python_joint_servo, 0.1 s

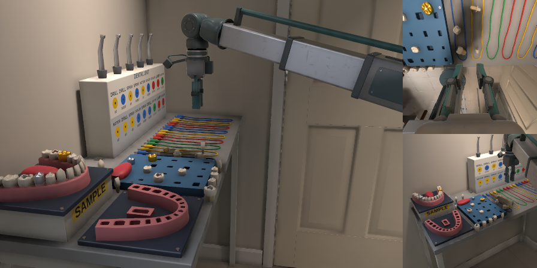R joints 24 103 160 171 0 -103 -25, 751 -316 1028, 0 1 -100, 1 -100 -1, 26. Torso joints 584. Base. Camera 538 674 1241, 19 -94 -30, -98 -20 -1
arm.servo_j([0.425, 1.803, 0.160, 0.171, 0.006, -1.806, -0.429])
arm.gripper.move(0.026)
torso.move(0.584)
base.move(0.000, 0.000, 0.000)

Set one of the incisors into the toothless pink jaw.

arm.servo_j([0.456, 1.706, 0.153, 0.164, -0.001, -1.704, -0.583])
